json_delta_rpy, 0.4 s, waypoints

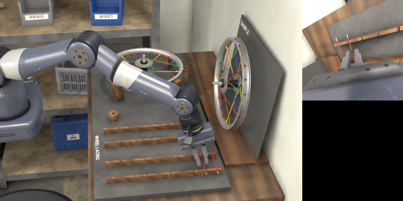R 689 -359 49, 25 -15 -96, -96 5 -26, 14. Base. Camera 334 -1432 1036, 14 82 -56, 98 -17 0

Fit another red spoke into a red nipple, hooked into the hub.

{"arm": {"position": {"x": 0.4, "y": 0.4, "z": -1.3}}, "base": {"forward": 0.0, "left": -0.3, "turn_left": 0.0}}
